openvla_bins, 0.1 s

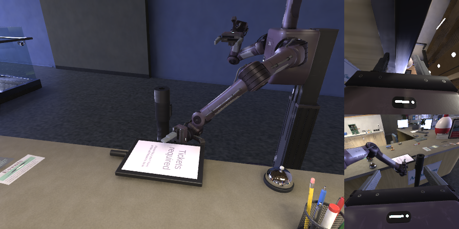R 296 -391 1134, -50 57 -65, -85 -22 47, 110. L -29 135 846, -65 32 -69, 1 -90 -43, 61. Camera 1363, -1 -91 -42

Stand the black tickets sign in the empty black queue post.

128 128 128 128 128 128 255 128 128 128 128 128 128 49
